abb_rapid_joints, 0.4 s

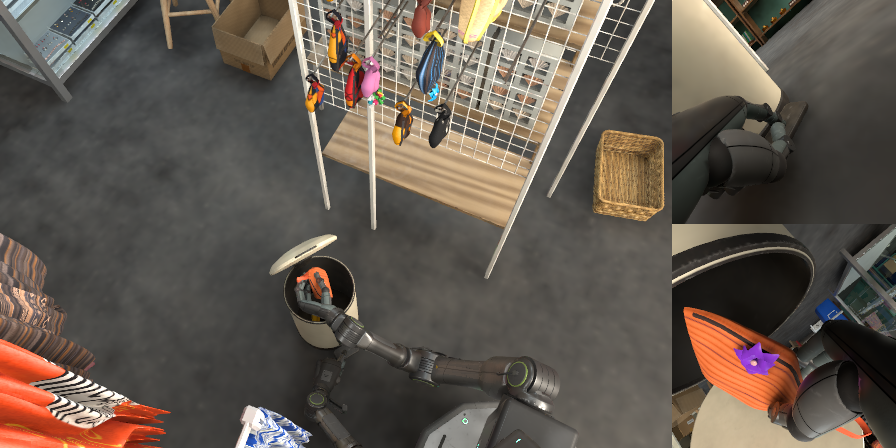R joints 36 2 102 152 68 94, 800 -317 434, 59 -81 0, 74 53 -42, 9, tips 18 41 148, 25 68 149, 5 67 148, -15 65 144, -33 66 130. L joints 45 -13 26 55 -48 -91, 664 -159 4, 10 -27 -96, -18 94 -29, 0, tips 39 -93 113, 34 -131 145, 6 -48 76, -11 -45 70, -26 -45 65. Torso joints 96. Camera 299 206 2194, 27 -37 -89, -88 -47 -7
T_ROB_R: MoveAbsJ [36.1,2.2,102.3,151.6,68.0,94.1], vmax, fine, tool0;
T_ROB_R: g_MoveTo 8.8;
T_ROB_R: Set_thumb [17.9,40.8,147.6];
T_ROB_R: Set_index [25.4,67.9,148.9];
T_ROB_R: Set_middle [5.0,66.9,148.3];
T_ROB_R: Set_ring [-14.9,65.2,144.2];
T_ROB_R: Set_little [-32.9,65.8,130.1];
T_ROB_L: MoveAbsJ [45.3,-13.2,25.6,54.8,-48.2,-90.9], vmax, fine, tool0;
T_ROB_L: g_MoveTo 0.0;
T_ROB_L: Set_thumb [38.7,-92.7,112.6];
T_ROB_L: Set_index [34.0,-130.8,144.7];
T_ROB_L: Set_middle [6.4,-48.0,76.2];
T_ROB_L: Set_ring [-11.4,-44.9,70.2];
T_ROB_L: Set_little [-26.2,-44.9,64.7];
Set_torso [95.5];

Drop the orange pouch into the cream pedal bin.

T_ROB_R: MoveAbsJ [36.0,2.3,102.2,151.8,67.9,94.2], vmax, fine, tool0;
T_ROB_R: g_MoveTo 0.5;
T_ROB_R: Set_thumb [16.9,51.8,144.6];
T_ROB_R: Set_index [24.4,60.9,146.9];
T_ROB_R: Set_middle [5.0,65.6,147.9];
T_ROB_R: Set_ring [-14.6,63.6,143.8];
T_ROB_R: Set_little [-32.9,65.8,130.2];
T_ROB_L: MoveAbsJ [45.9,-13.4,24.0,52.5,-47.3,-90.0], vmax, fine, tool0;
T_ROB_L: Set_thumb [38.7,-92.6,112.6];
T_ROB_L: Set_index [33.0,-112.8,148.7];
T_ROB_L: Set_middle [6.3,-47.6,76.7];
T_ROB_L: Set_ring [-11.4,-44.5,70.4];
T_ROB_L: Set_little [-25.9,-45.0,65.4];
